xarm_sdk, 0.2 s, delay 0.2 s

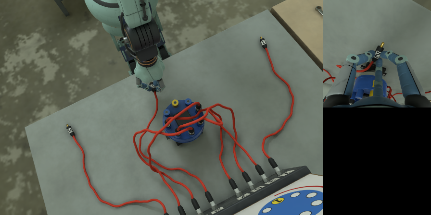R 423 -80 82, 10 -8 -99, 16 99 -6, 14, tips 0 -14 148, 11 11 148, -10 12 149. Base. Camera 762 -129 784, -34 5 -94, 44 89 -11
arm.set_servo_cartesian([423.3, -79.7, 82.0, -176.5, 6.3, 171.4])
arm.set_gripper_position(83)
arm.move_thumb(0.0, -13.7, 148.0)
arm.move_index(11.2, 10.6, 148.0)
arm.move_middle(-10.1, 12.1, 149.2)
base.move(0.0, 0.0, 0.0)

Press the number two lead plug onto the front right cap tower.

arm.set_servo_cartesian([442.5, -84.1, 132.6, -175.0, 27.6, 181.3])
arm.set_gripper_position(0)
arm.move_thumb(0.0, -0.6, 142.9)
arm.move_index(9.2, 2.6, 145.0)
arm.move_middle(-12.1, 2.1, 146.2)
base.move(0.1, 0.0, 0.0)
